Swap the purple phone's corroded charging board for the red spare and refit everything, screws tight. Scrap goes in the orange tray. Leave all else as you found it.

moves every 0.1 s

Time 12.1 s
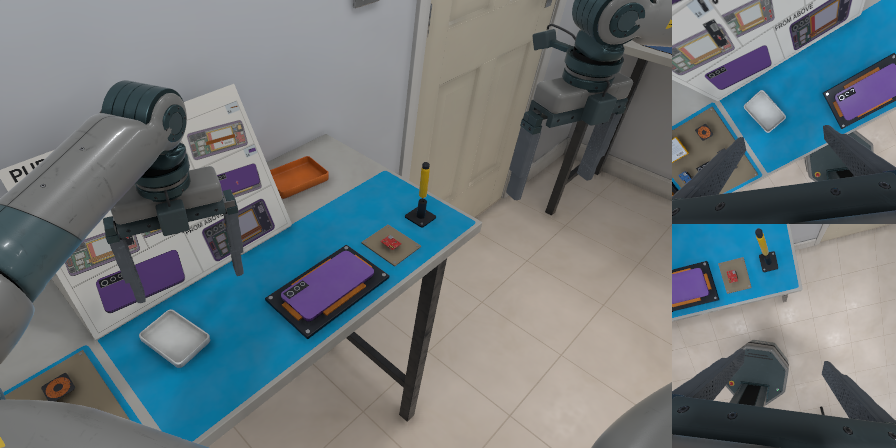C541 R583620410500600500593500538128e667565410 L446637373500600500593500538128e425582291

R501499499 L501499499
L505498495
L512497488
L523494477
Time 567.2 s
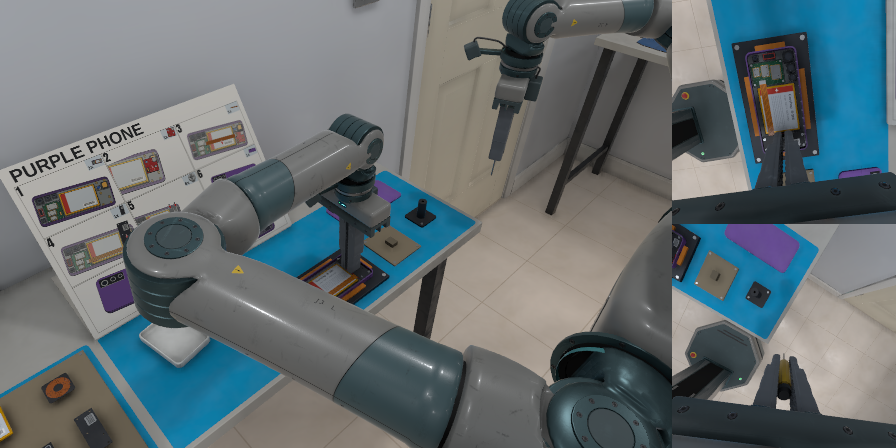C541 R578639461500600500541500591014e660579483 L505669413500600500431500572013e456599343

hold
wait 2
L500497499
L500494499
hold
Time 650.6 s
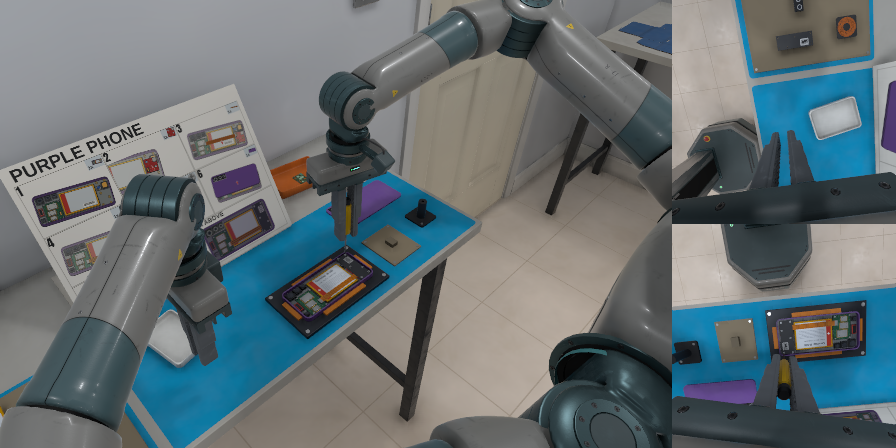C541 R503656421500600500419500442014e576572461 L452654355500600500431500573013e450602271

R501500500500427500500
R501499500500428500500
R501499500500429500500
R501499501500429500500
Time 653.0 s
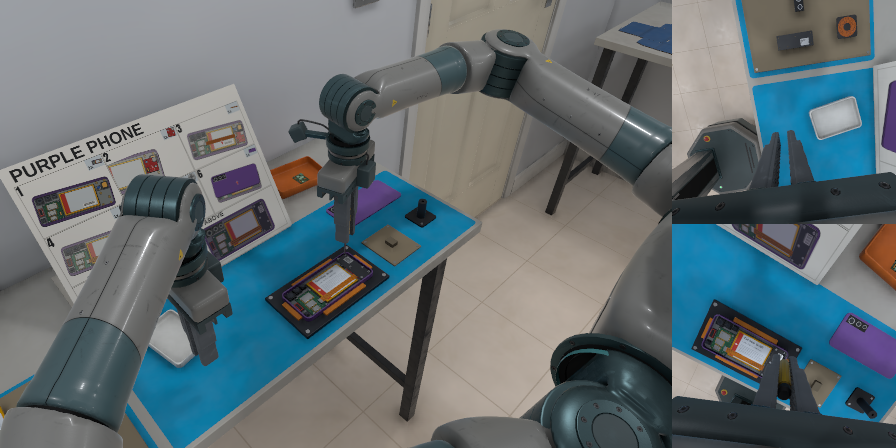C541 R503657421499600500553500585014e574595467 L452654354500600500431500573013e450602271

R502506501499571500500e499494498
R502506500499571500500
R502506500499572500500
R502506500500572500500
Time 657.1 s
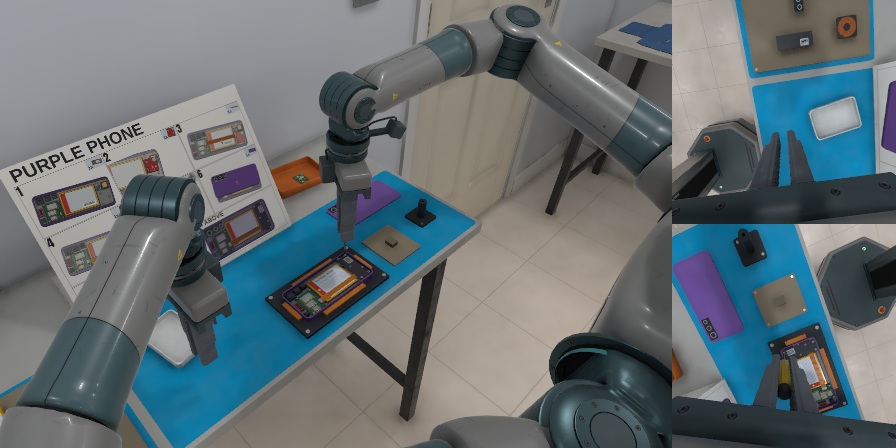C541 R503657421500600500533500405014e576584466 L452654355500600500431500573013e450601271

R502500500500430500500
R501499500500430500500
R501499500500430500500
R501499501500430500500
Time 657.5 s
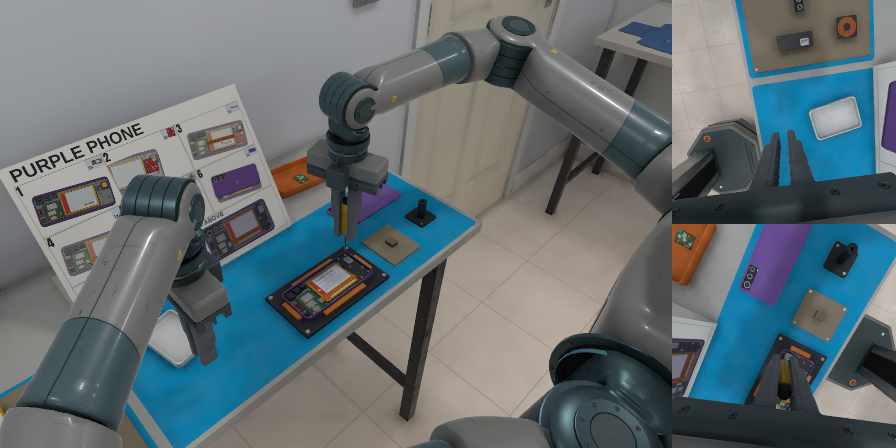C541 R503657421500600500593500462014e575588467 L452654354500600500431500573013e450602271

R501499500500430500500e496511500
R501500500500430500500
R501499500501430500500
R501500500501430500500
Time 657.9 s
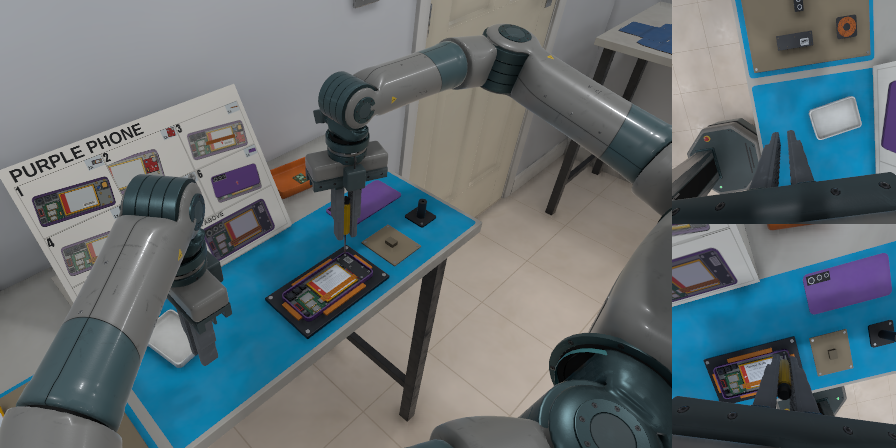C541 R503657421500600500590500544014e574592467 L452654355500600500431500573013e450602271

R501500499500430500500
R501500499500430500500
R501499500500430500500e498508500
R502500500500435500500
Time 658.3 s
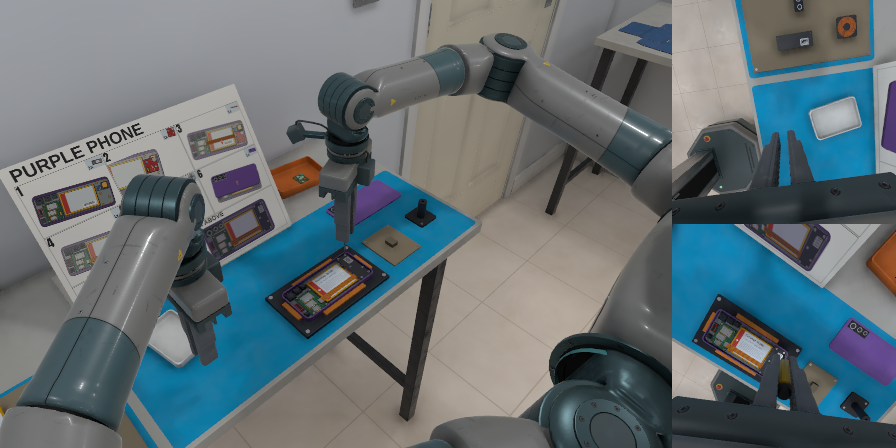C541 R503657421500600500526500597014e574596468 L452654355500600500431500573013e450602271

R502504500500455500500
R501508499
R501507500
hold
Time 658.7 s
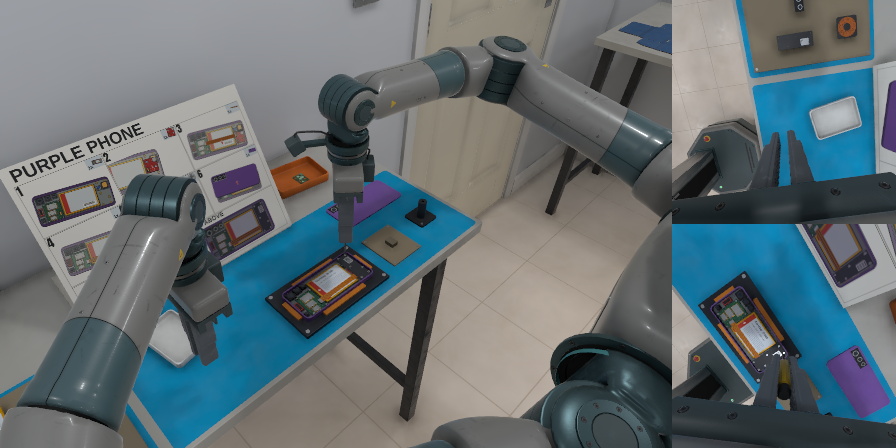C541 R503657421500600500497500600014e573597468 L452654354500600500431500573013e450601271

R501507500
hold
hold
R501507500500523500500
R501507500500546500500
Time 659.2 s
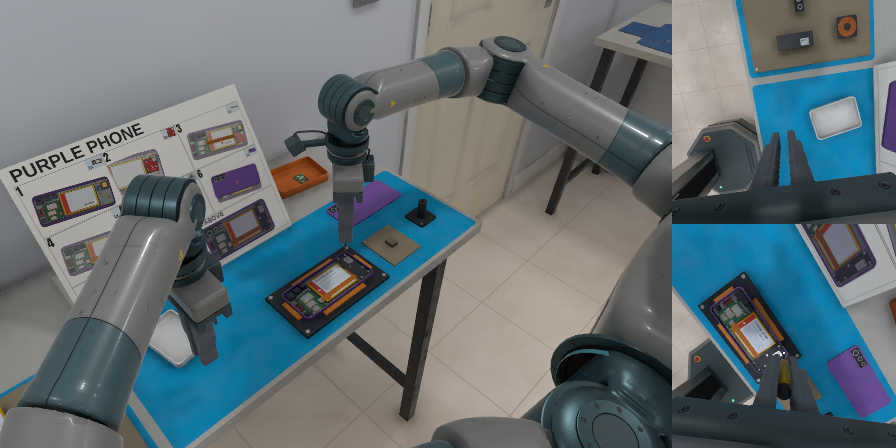C541 R503657421500600500503500600014e573597467 L452654354500600500431500573013e450602271

R501507500500564501500
R501507500500566501500
R501499500500484500500
hold
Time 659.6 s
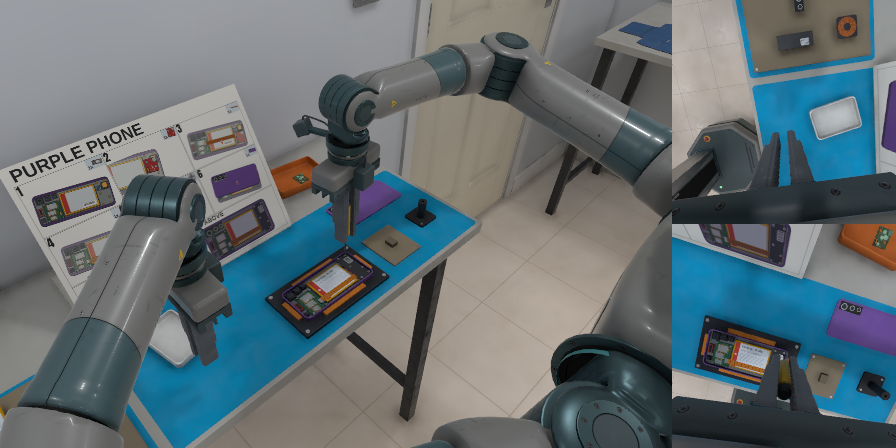C541 R503657421500600501560500580014e574596467 L452654354500600500431500573013e450602271

hold
hold
hold
R502503500
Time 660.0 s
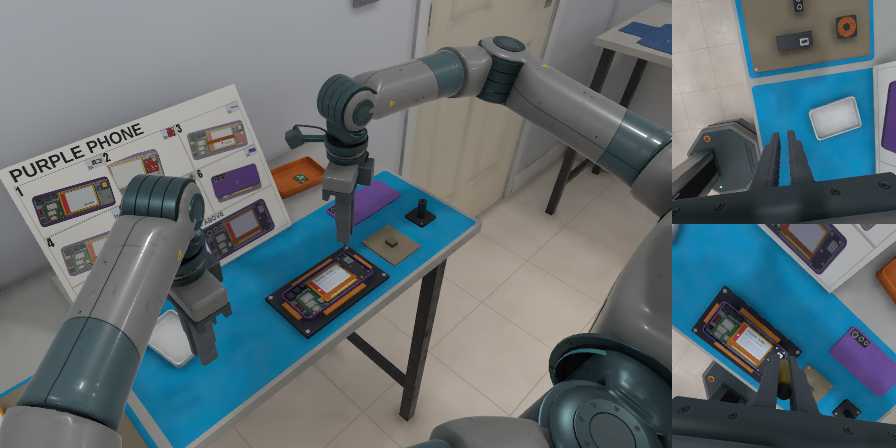C541 R503657421500600500524500597014e573597467 L452654355500600500431500573013e450602271

R502506500500504501500
R502507500500524501500
R501507501499546500500
R501507501499562500500e501497500
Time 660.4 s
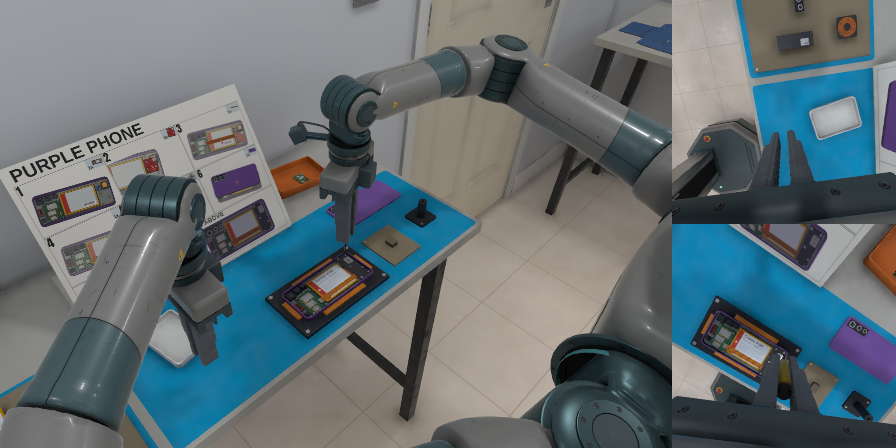C541 R503658421499600501546500589014e574597468 L452654354500600500431500573013e450602271

R501507501499567500500e500495499
R502506500500569500500e502493500
R502506500500570500500
R502506500500570500500
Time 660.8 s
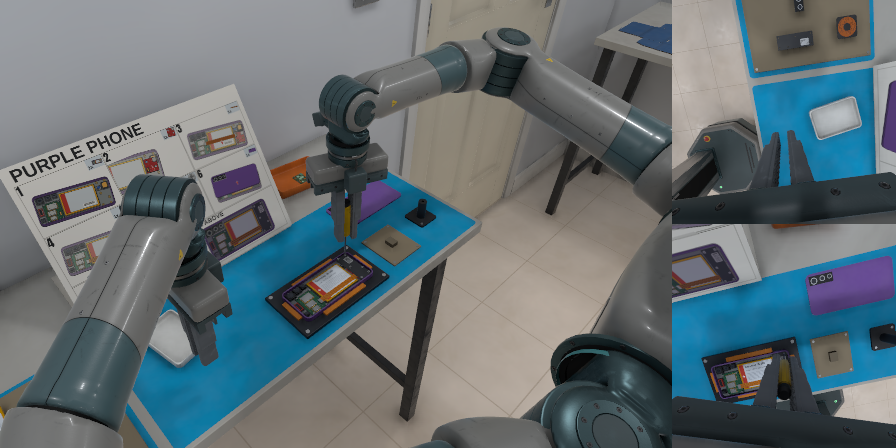C541 R503658421500600500596500528014e574593467 L452654354500600500431500573013e450602271

R502506500499570500500
R502506500499556501500
R501506500500533501500
R501506500500514500500
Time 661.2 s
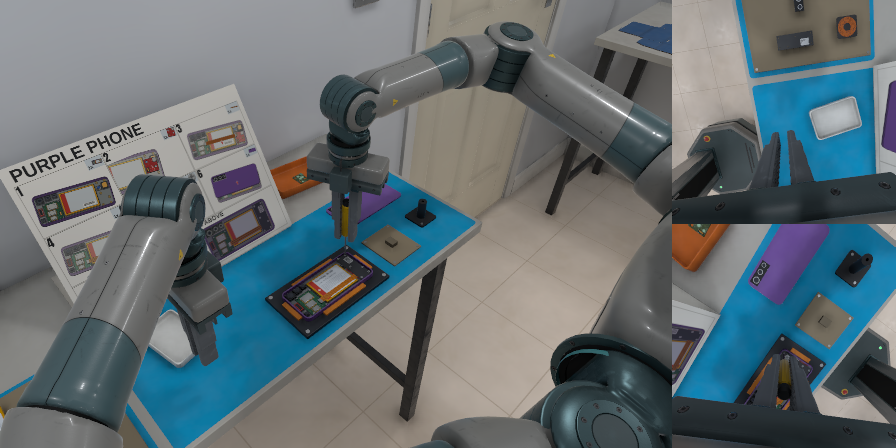C541 R503658421499600500593501462014e575591467 L452654354500600500431500573013e450602271

hold
hold
hold
R501503500500499500500
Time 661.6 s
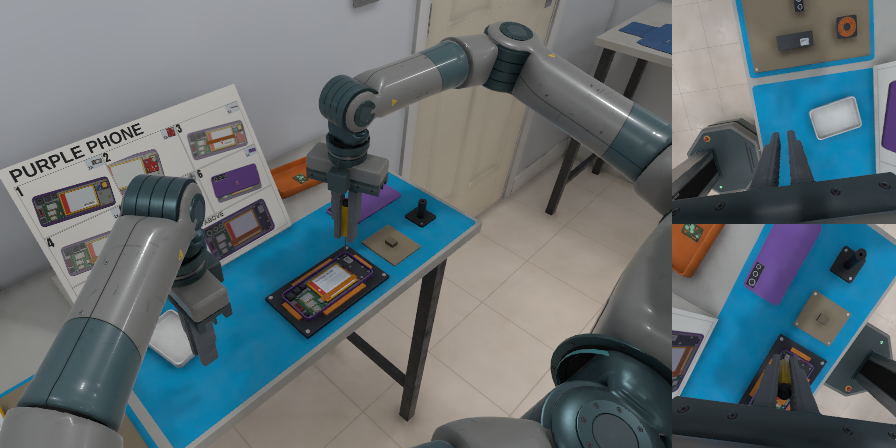C541 R503658421500600501591500459014e574591467 L452654354500600500431500573013e450602271

R501500500500497500500
R501499500500496500500
R501498500500495501500
R502498500500495501500
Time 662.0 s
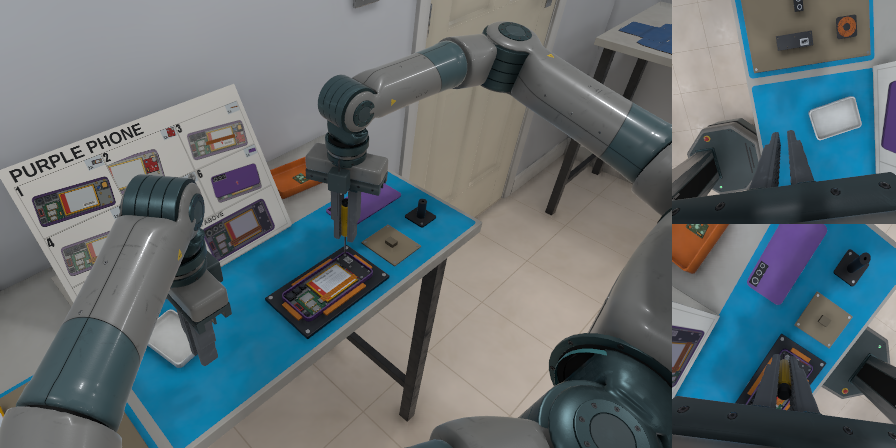C541 R503658421500600501593500464014e574591467 L452654355500600500431500573013e450602271

R502497500500494501500
R501496500
R501495500
R501496500499499500500
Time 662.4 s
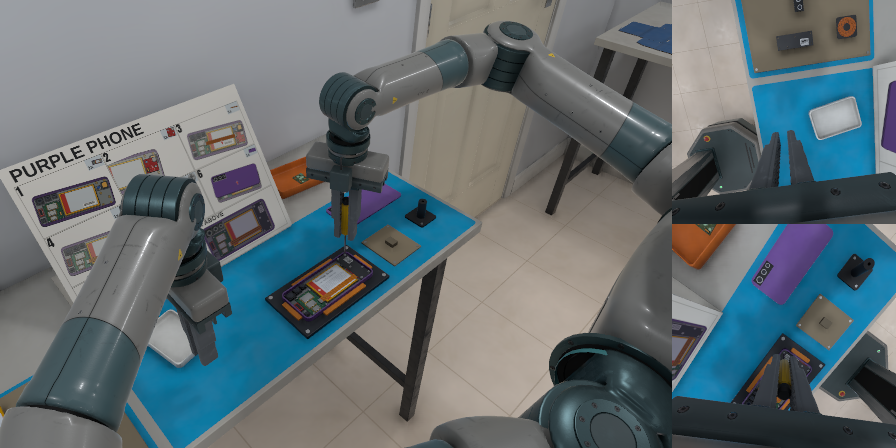C541 R503657421500600501595501468014e575591467 L452654354500600500431500573013e450602271

hold
hold
hold
R503497498500479500500
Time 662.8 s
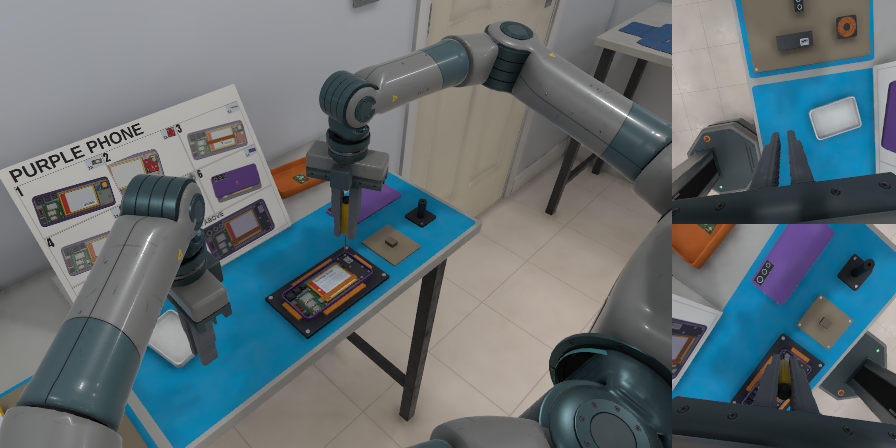C541 R503656421500600500595500470014e575591467 L452654355500600500431500573013e450602271

R506494495501458500500
R510494491501442500500e499503500
R514495487501438500500
R517497484500438499500
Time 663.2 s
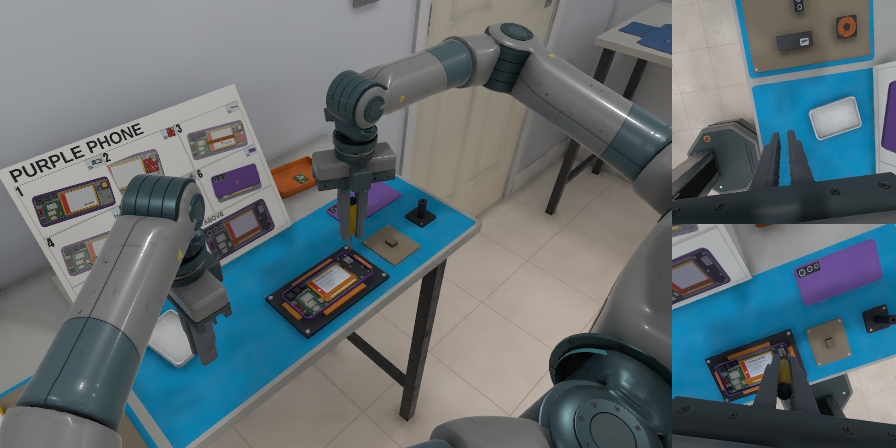C541 R506655418499600501593500536014e575592468 L452654354500600500431500573013e450601271

R519499482500438499500
R518500482500437499500
R517501484500437499500
R514501487500437499500e498511501
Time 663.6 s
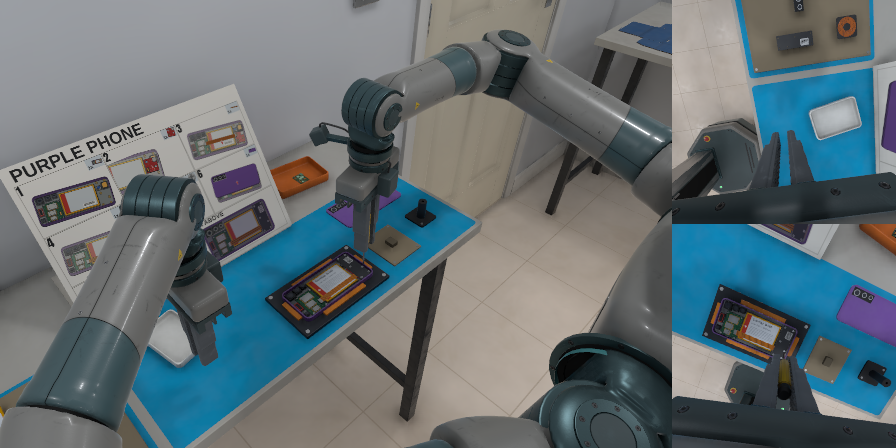C541 R512655412500600500543500590014e575595468 L452654354500600500431500573013e450602271

R511503491500441500500e499509501
R507502495500459500500
R503501498500479500500
R502499499
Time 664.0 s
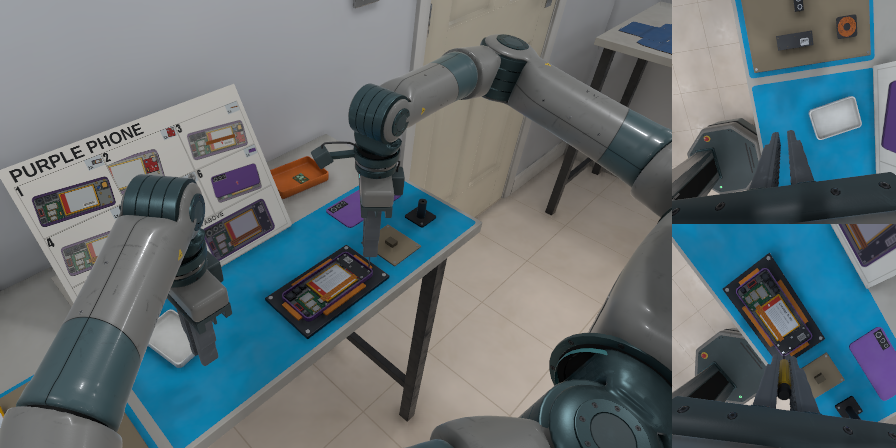C541 R513656410500600500499500600014e575597468 L452654355500600500431500573013e450602271

hold
hold
R501501500
R501504500
R501507500
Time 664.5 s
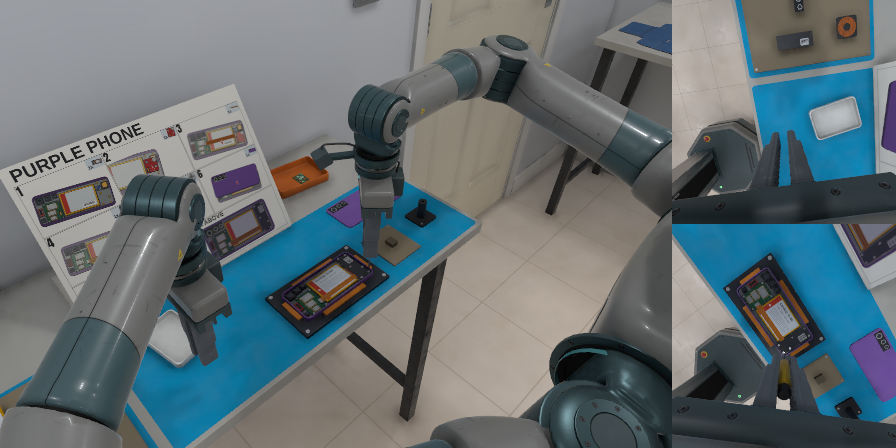C541 R513656410500600500498500600014e574597468 L452654354500600500431500573013e450602271

R501508499500504500500e501501501
R502506500500523500500e502487499
R502506500499546500500e504482499
R502506500499563500500e503485499
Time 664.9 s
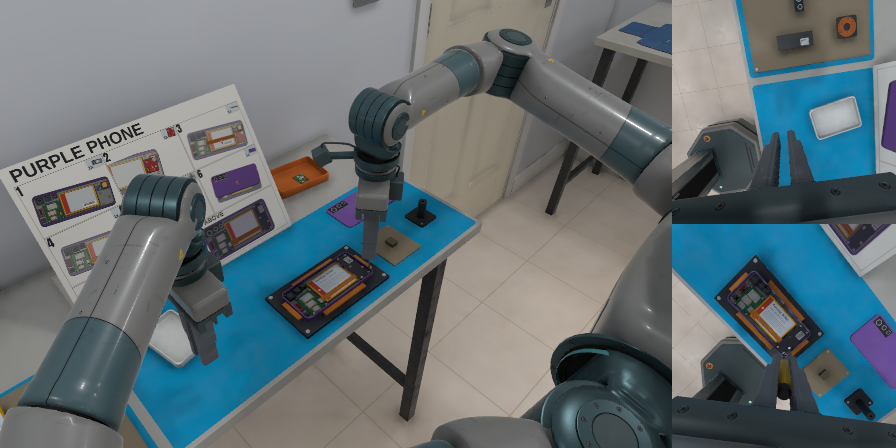C541 R513657410500600501522500598014e575593468 L452654354500600500431500573013e450601271

R502506500499569500500e502490499
R502506500500571500500e502490499
R502506500500571500500e501491498
R502506500500571500500e501491498
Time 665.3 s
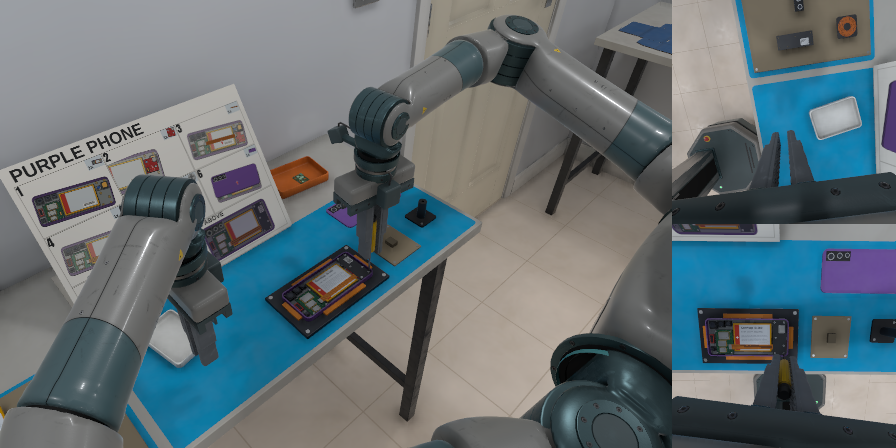C541 R514657410500600500587500549014e576588467 L452654354500600500431500573013e450602271

R502506500499571500500e501491498
R502506500499571500500e502489498
R502506500500571500500
R502506500500571500500
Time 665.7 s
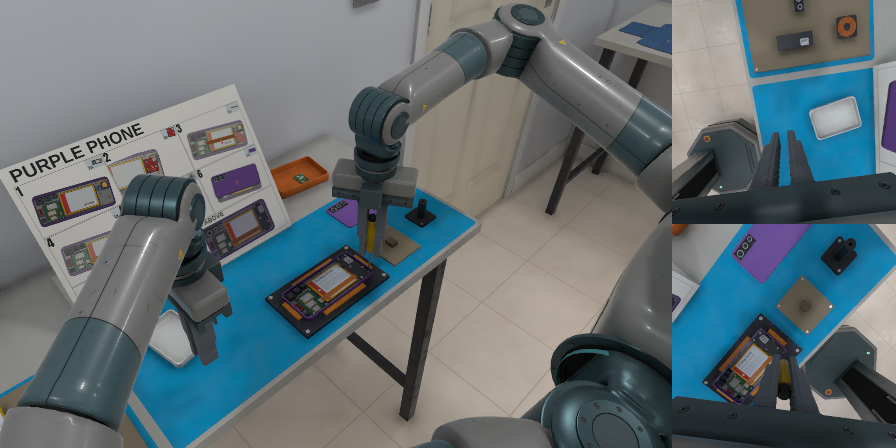C541 R514657410500600500594500467014e577583466 L452654354500600500431500573013e450602271

R502506500500571500500
R502506500500571500500
R502506500500571500500e500485494
R502506500500571500500e500483492
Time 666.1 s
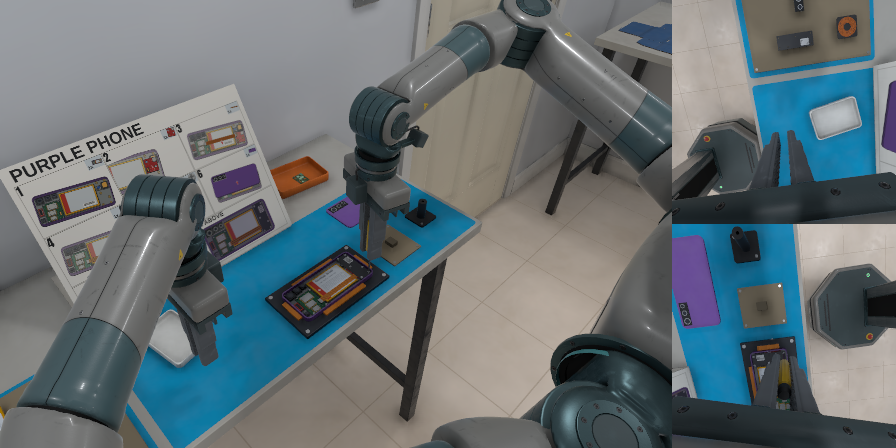C541 R514657410500600499537500407014e578578465 L452654354500600500431500573013e450602271

R502506500501571500500
R502506500501572500500
R501506500500573499500
R501506500500574499500e498481489
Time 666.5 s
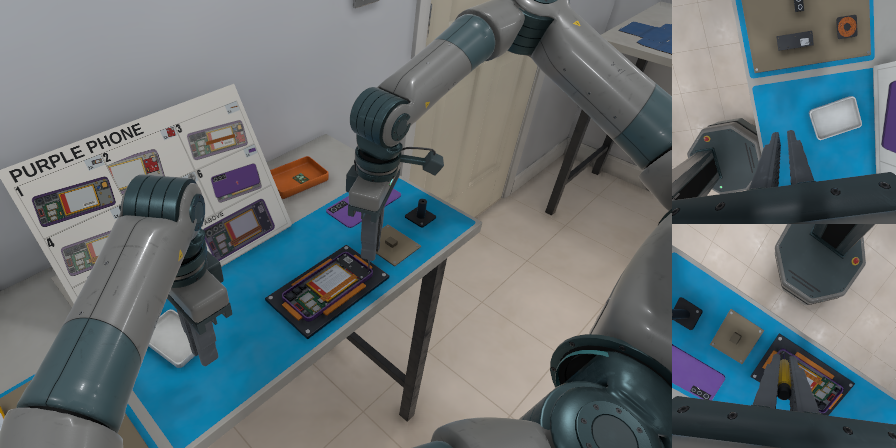C541 R514657409499600500454500411014e579571462 L452654354500600500431500573013e450602271

R502506500500574500500e498479487
R502506500500574500500e498478485
R502506500500574500500e498479484
R502506500500575499500e497479482
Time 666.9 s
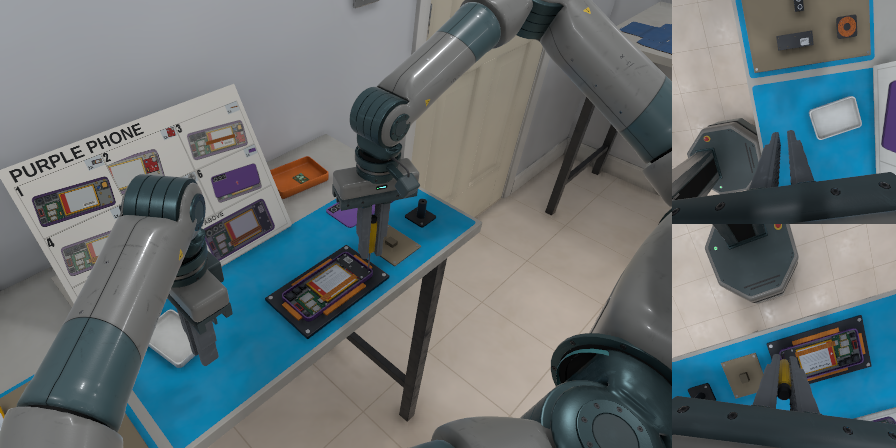C541 R513657410499600500402499480014e579562457 L452654354500600500431500573013e450602271

R502506500500575499500e496478480
R502506500500567499500e496480480
R502506500500545499500
hold
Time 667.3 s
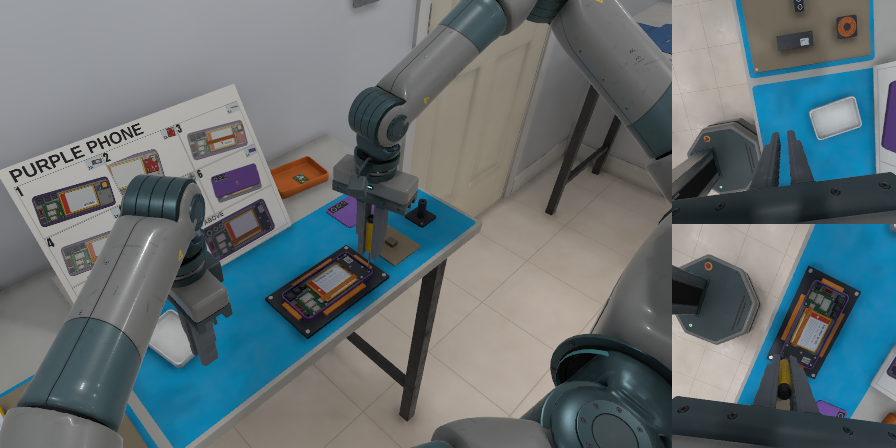C541 R513657410499600500417499555014e579554451 L452654354500600500431500573013e450602271

hold
R502505500499502500500
hold
hold
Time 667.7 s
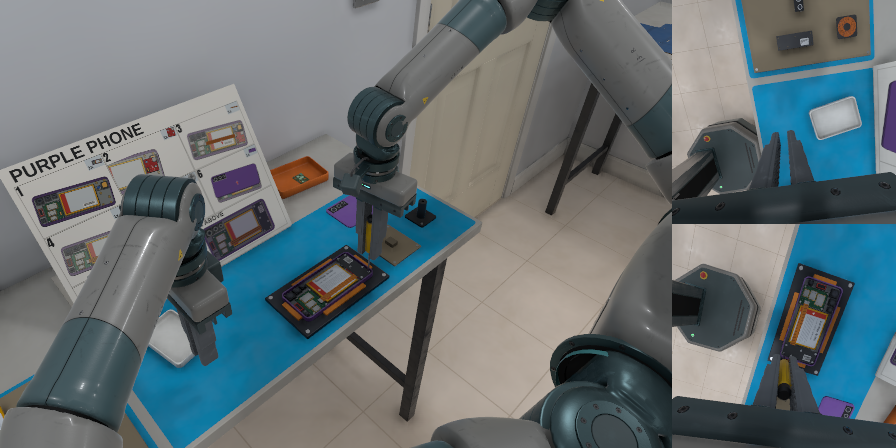C541 R513657410500600500420500560014e579553450 L452654354500600500431500573013e450602271

R502501500500499500500
R502497500500494500500
R502496500500473500500
R502496500500451500500
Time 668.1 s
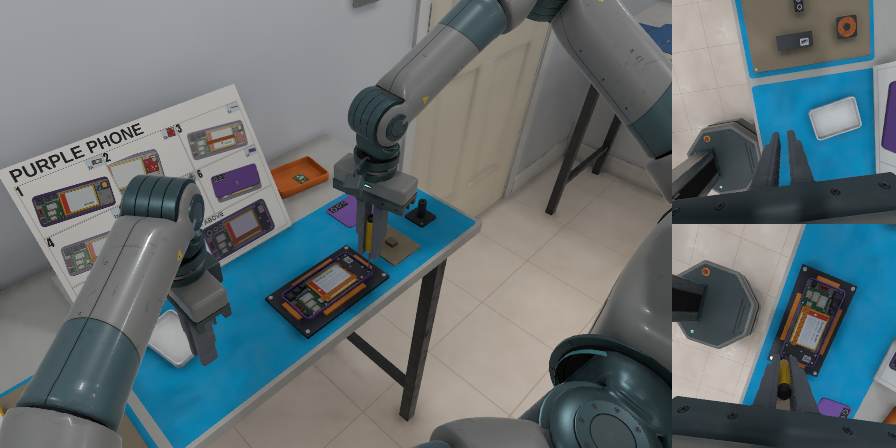C541 R513657410500600500415500552014e579554451 L452654354500600500431500573013e450602271

R502497500500434500500
R502499500500428500500
R502500500500427500500
R502500500500427500500
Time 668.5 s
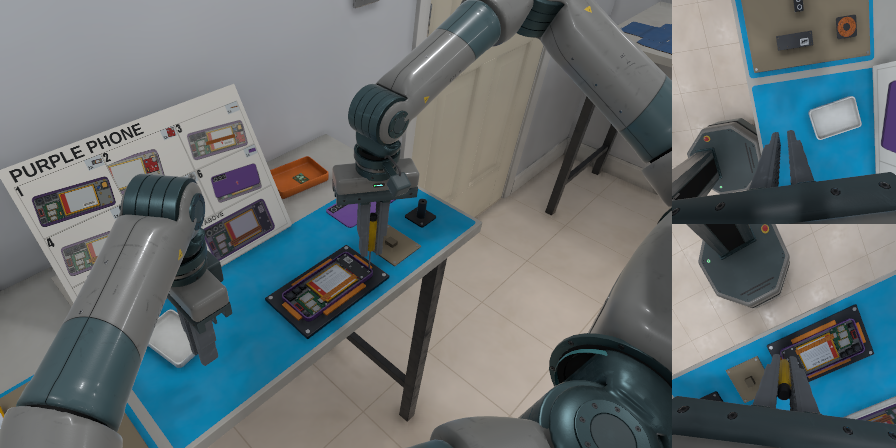C541 R514656410500600500404500472014e579563458 L452654355500600500431500573013e450602271

R502499500500427500500e497524513
R502499500500426500500
R502500500500426500500
R502500500500427500500
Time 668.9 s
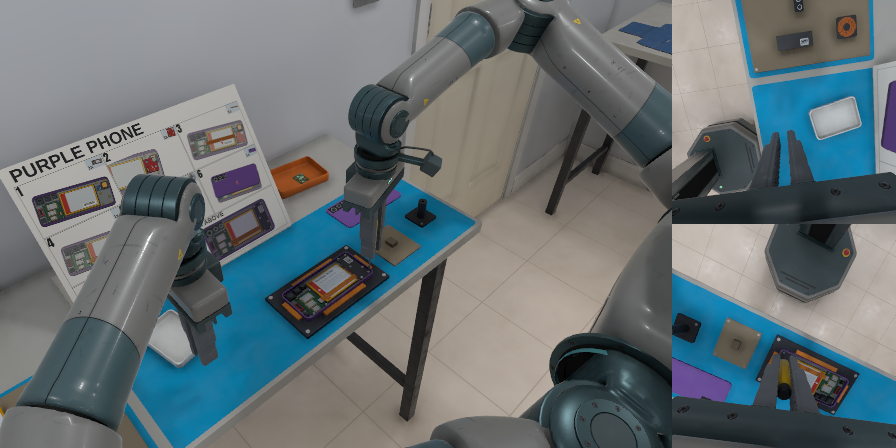C541 R514656410500600500461500408014e578571462 L452654354500600500431500573013e450601271

R501500501500428501500e497522508
R501499501500429501500
R501500501500430500500
R501499500500430500500
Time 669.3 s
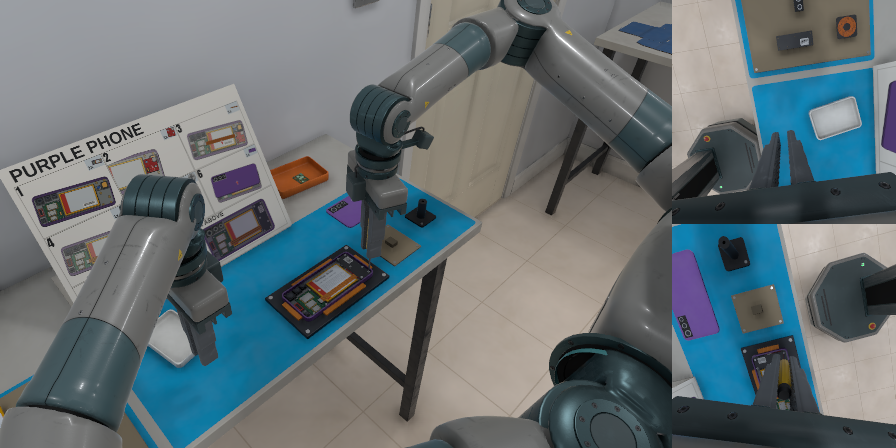C541 R514656410500600500545500411014e578578465 L452654354500600500431500573013e450602271

R501500500500430500500e496518504
R501500500500430500500
R501499500500430500500
R501499500500430500500
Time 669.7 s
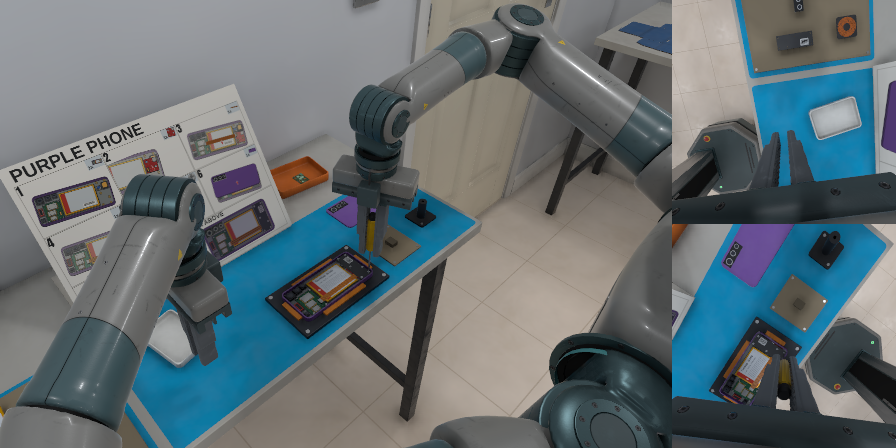C541 R514656410500600500597500475014e577585467 L452654355500600500431500573013e450601271

R501499500500430500500e497514502
R501500500500430500500
R500499500501430500500
R501500499501430500500
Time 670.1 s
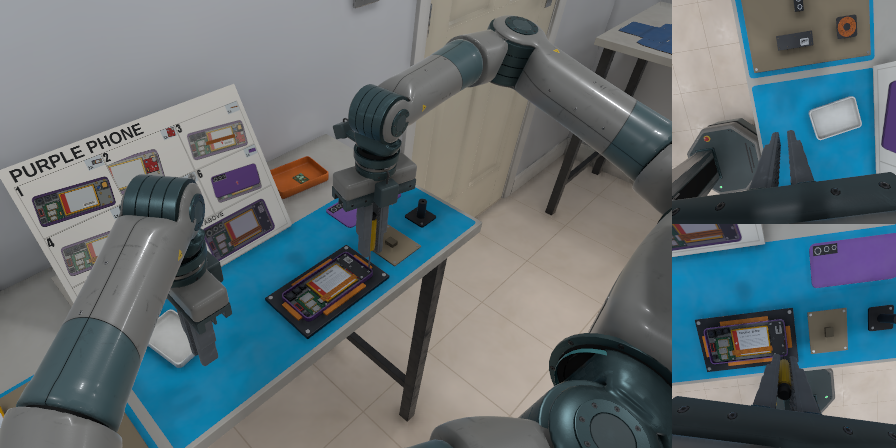C541 R513656410500600500583500556014e576589468 L452654354500600500431500573013e450602271

R501500499501430500500
R501500499500430500500
R501501500500439500500e498511501
R501505500500460500500
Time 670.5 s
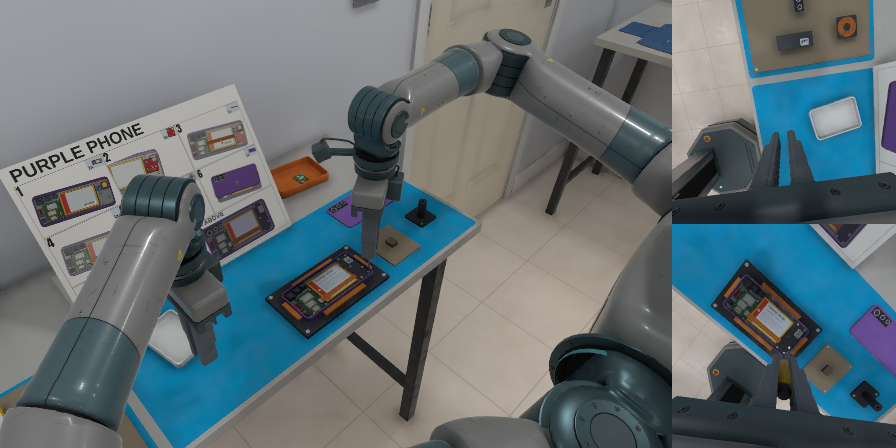C541 R513657410500600500515500599014e575595468 L452654355500600500431500573013e450602271

R502507500500491500500
R502506500500526500500
R502506500500551500500
R502506500500565500500
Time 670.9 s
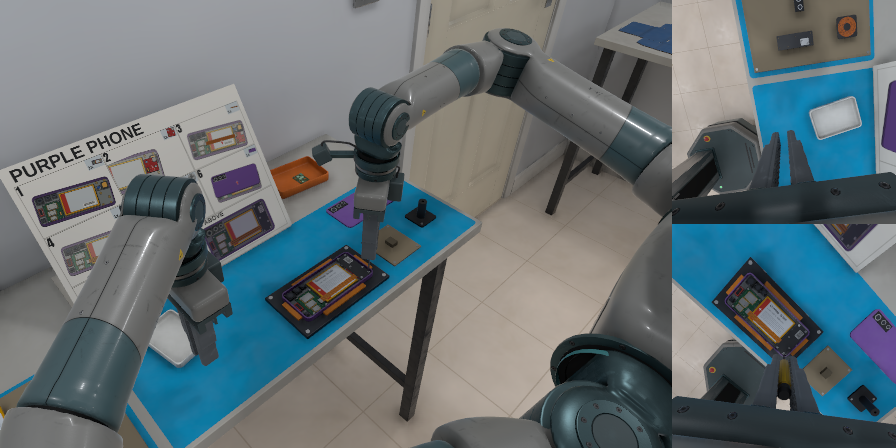C541 R513657410499600501527500596014e575594468 L452654354500600500431500573013e450602271

R502506500499570500500
R502506500499572500500e502490499
R502506500499572500500
R502506500500572500500
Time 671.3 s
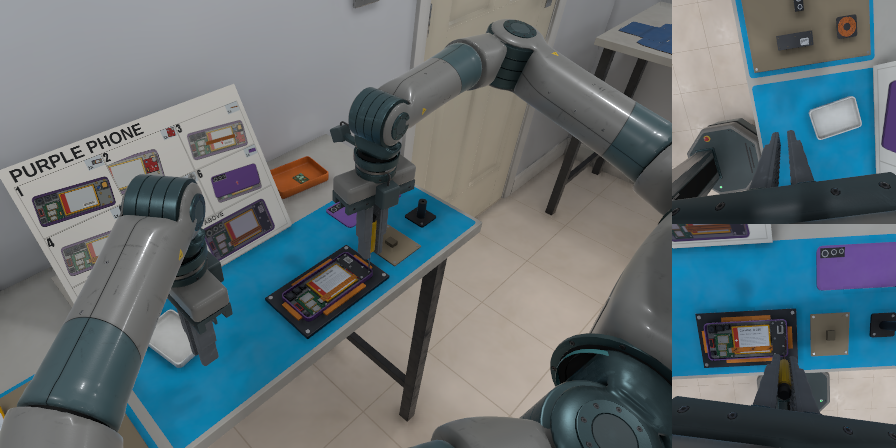C541 R514657410500600500590500544014e576590468 L452654355500600500431500573013e450602271

R502506500500572500500
R502506500500572500500
R502506500500571501500e503489499
R502506500500571501500e502488498
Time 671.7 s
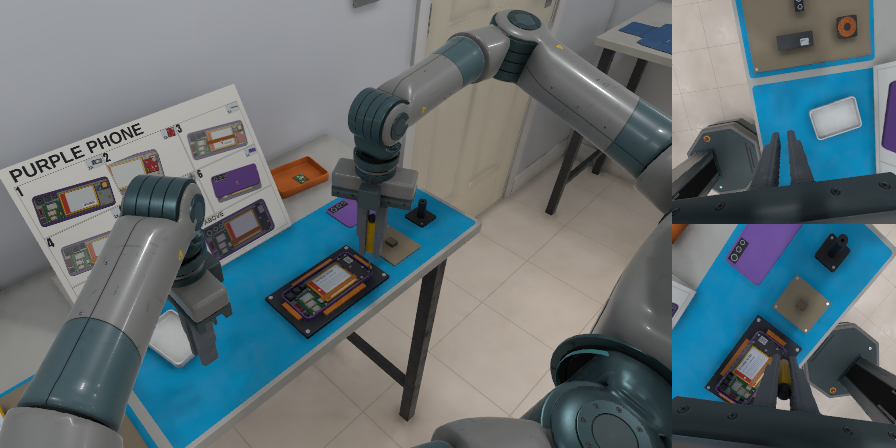C541 R514657410500600500592500461014e576585467 L452654354500600500431500573013e450602271

R502506500500572501500e502487497
R501506500500572500500e501488496
R501506500500572500500e501488496
R501506500500572500500e501486495
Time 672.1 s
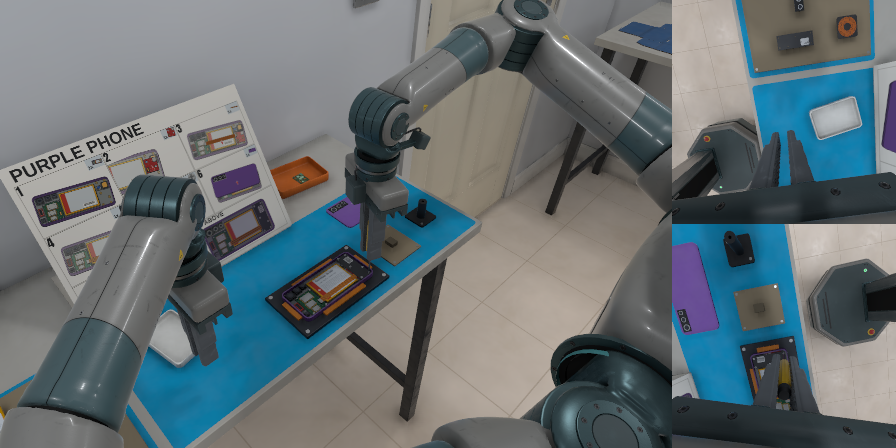C541 R514657410500600500531500405014e577580465 L452654354500600500431500573013e450602271

R501506500500572501500e501485495
R501506500500571501500e501484494
R501506500500571500500e500484492
R501506500500572500500
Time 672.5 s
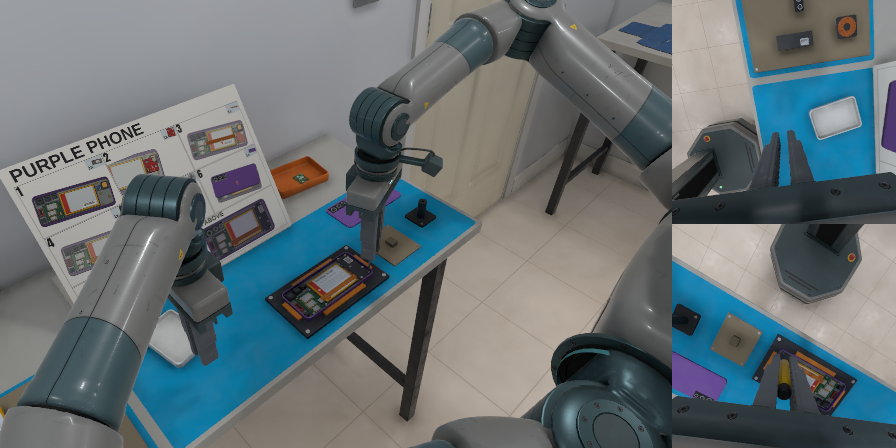C541 R514657409500600500449500414014e578573463 L452654354500600500431500573013e450601271

R501506500500574500500
R501506500501575500500
R501506500501575500500
R501506501500575500500
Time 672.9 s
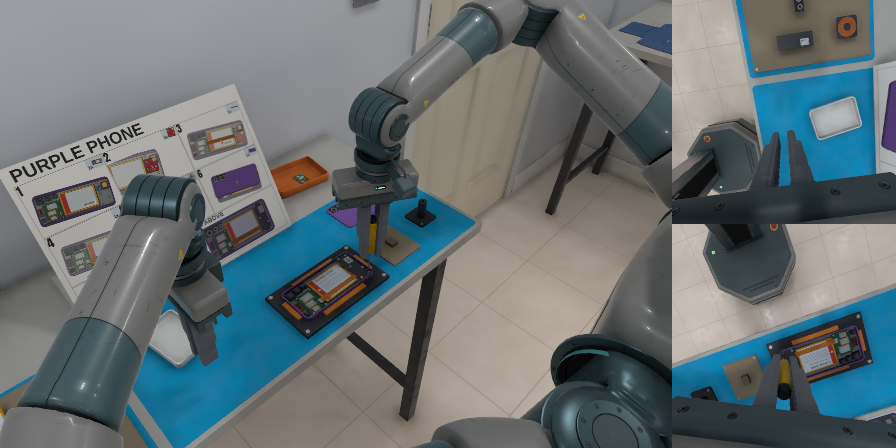C541 R513657409500600500401500484014e578566459 L452654354500600500431500573013e450602271

R501506501500575500500e499478484
R502506501500564500500e498480485
R502506501500541500500e497488489
Re497496495
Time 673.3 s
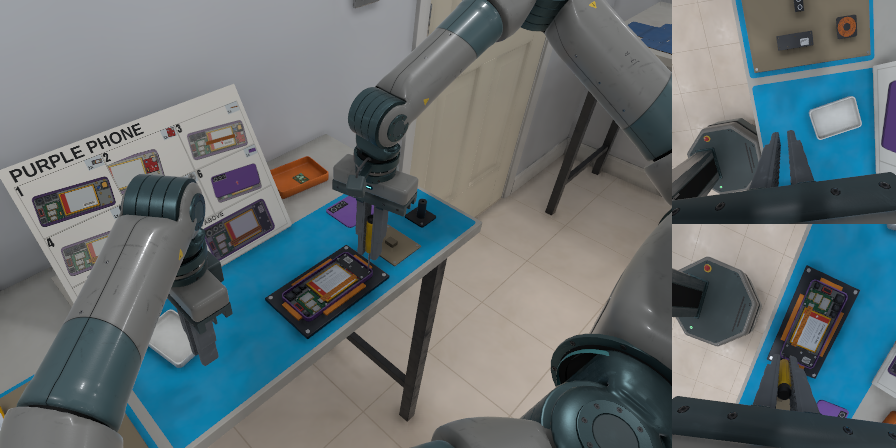C541 R513657409499600500417499556014e579558454 L452654354500600500431500573013e450601271

hold
hold
hold
R502501500500500499500
R502497500500495499500
